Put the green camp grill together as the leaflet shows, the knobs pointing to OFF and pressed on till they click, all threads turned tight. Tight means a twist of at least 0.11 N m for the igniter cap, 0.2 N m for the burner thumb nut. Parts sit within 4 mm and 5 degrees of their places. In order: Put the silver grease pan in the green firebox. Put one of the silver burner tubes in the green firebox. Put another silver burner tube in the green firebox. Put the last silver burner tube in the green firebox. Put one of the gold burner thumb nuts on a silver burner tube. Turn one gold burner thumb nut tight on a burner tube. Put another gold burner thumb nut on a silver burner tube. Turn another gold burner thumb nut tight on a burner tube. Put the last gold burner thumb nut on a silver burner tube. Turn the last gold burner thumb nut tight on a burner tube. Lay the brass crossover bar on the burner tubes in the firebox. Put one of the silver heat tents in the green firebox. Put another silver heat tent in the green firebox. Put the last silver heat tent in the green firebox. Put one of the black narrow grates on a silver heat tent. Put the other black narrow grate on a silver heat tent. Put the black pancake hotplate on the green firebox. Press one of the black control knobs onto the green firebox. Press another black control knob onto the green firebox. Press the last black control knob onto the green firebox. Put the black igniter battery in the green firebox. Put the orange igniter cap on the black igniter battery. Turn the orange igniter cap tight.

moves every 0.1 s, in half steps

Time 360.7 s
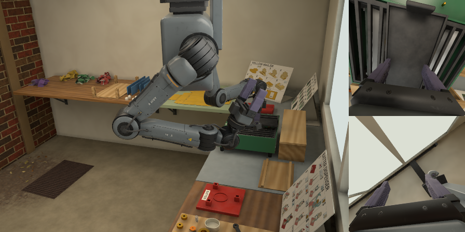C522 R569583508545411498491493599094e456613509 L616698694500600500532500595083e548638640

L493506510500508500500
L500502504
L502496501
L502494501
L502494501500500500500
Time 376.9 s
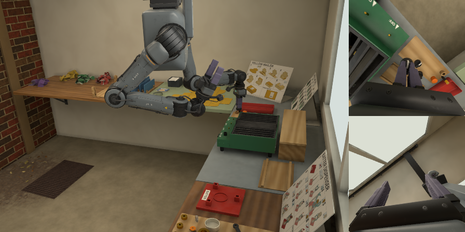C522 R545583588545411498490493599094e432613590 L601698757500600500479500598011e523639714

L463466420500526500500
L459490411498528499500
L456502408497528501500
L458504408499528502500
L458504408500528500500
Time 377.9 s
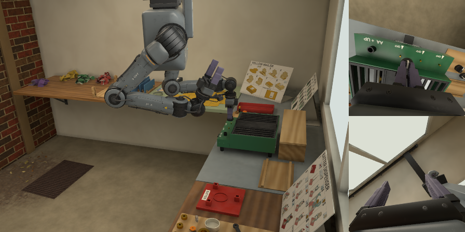C522 R545583588545411498490493599094e432613590 L578698708500600500531500595011e490640699

L482536460498512499500
L492538485498504499500
L499526497
L502512501
L502504501
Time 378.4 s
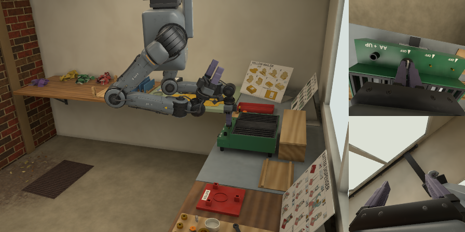C522 R545583588545411498490493599094e432613590 L576705704500600499534500594011e487639703

hold
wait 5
L500502500
L500508500502500501500
L500510500
L499510502
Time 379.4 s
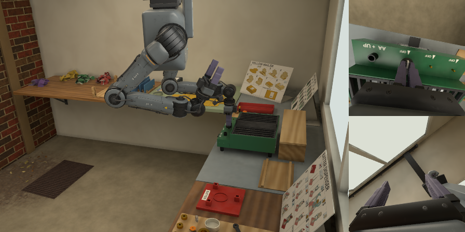C522 R545583588545411498490493599094e432613590 L576707704500600500534500594011e488639705

L500510500
L500510500
L500510500
L500510500
L500508500
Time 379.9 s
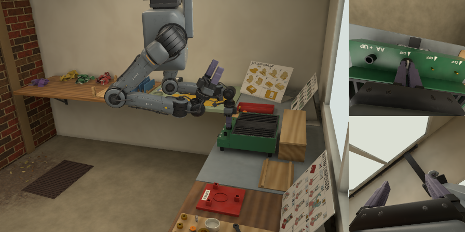C522 R545583588545411498490493599094e432613590 L576710704500600500534500594011e488639706

hold
L500500500
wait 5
L498502499
L496506498
L494510499
L494514499
L491518500
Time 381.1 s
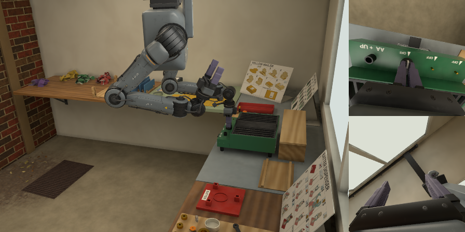C522 R545583588545411498490493599094e432613590 L576710704501600500535500594011e488639707

L489522499
L487526498
L485530499
L483534498
L480538499
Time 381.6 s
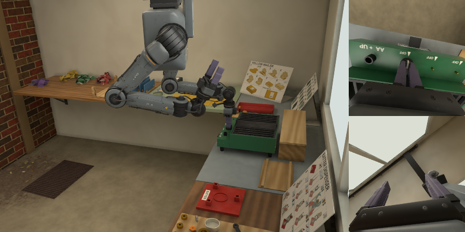C522 R546583589545410498490493599094e432613590 L576710704501600500535499594011e487639707

L496502498
hold
hold
R500500500
hold
hold
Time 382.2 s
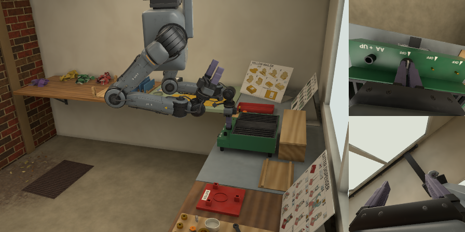C522 R545583588545411498490493599094e432613590 L576710704501600500534499594011e488639707

L497500501
L497498501
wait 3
L500500500500500500500
hold
hold
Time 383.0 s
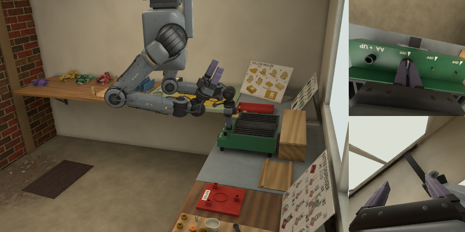C522 R545583588545411498490493599094e432613590 L576710704501600500534500594011e488639707

hold
L499500502500500500517
hold
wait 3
L500500500
hold
